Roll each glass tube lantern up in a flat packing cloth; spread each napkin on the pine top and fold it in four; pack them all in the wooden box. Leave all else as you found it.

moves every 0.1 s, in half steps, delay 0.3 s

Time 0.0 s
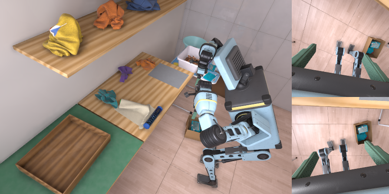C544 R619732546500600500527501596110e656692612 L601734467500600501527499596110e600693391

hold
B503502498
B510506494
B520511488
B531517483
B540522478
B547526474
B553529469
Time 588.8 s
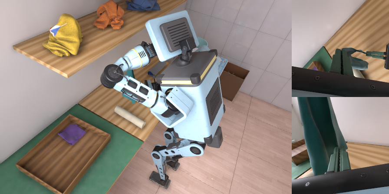C544 R502747528402500481481500598002e605748598 L494691522447575539584553510002e473655443

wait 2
R501498503500498500500
R500496507500494500500 L500500500500502500500
R500492512501488498500 L497500501499506502500
R502490515501482498500 L495502501499508502500
R504486521501478498500 L493502500499512502500
R503482525501474498500 L493502500498514503500
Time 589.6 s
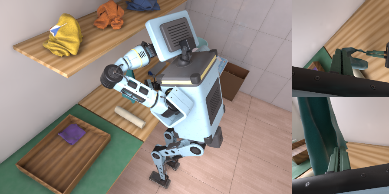C544 R502746529403500478478500597002e605747599 L494691522447575540584554509002e473655442

R504480528501470498500 L495502501498514503500
R505480531501468498500 L492504502498514503500
R505480531501468498500 L492502502498516503500
R505480531502470497500 L493502500496516502500
R505480531504470498500 L493504500496516502500
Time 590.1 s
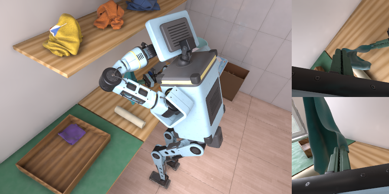C544 R503741537412502453453500588002e611733611 L492692523451574545583556497002e471658438

R505480531504472498500 L492504502498516503500
R504478533505474496500e504482509 L488506504501516503500
R503476534506478494500e497474512 L486508503502518501500
R501478538508482491500 L484512504502518501500
R498476538511484490500 L480516507503518499500
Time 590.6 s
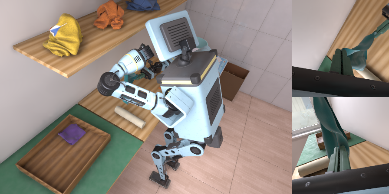C544 R504736545426506433433499574002e614727614 L490692523455574550580558485002e470661434

R497476540513486489500 L479518508504520498500
R496474542516490489500 L478518510504520498500
R496474542517492487500 L476518509505520499500
R496474542517490487500 L476518509505520499500
R492476540516490489500 L477518507505520499500
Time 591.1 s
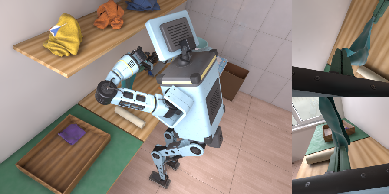C544 R504729555438518424422499563002e612717618 L485696525465573559576558472002e468668427

R490476540516492489500 L476520509505518496500
R488480539520494491500 L472520511506516494500
R483482536522496495500 L469520512504516493500
R478488533524498496500 L466522514505512491500
R472490532525500497500 L464522518506510490500e500516493
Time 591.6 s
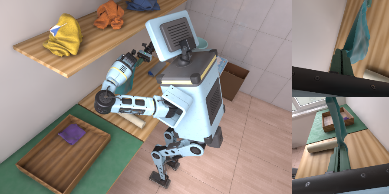C544 R502722566447537424418499557002e608706621 L479701528478571567572558462002e467677419

R467494532529502499500 L463522520504508489500e499514502
R465494531531504500500 L461520518504506489500
R464494529532504501500 L460524520504506486500
R464496529532504501500 L460524520504506486500
R465494531529504501500 L460522520505506487500
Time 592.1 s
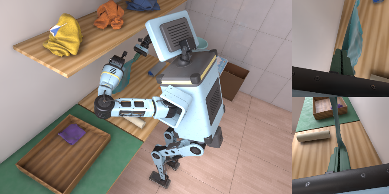C544 R494719576448558437418487555002e598697622 L468707533493569572573553457002e466684418

R465494531529504501500 L462522521504506489500
R465494531529504501500 L463522520504506489500
R466494529528504500500 L464520518504504489500
R474496524523504500500 L467518515503504490500
R479496520521502501500 L474512512502504492500
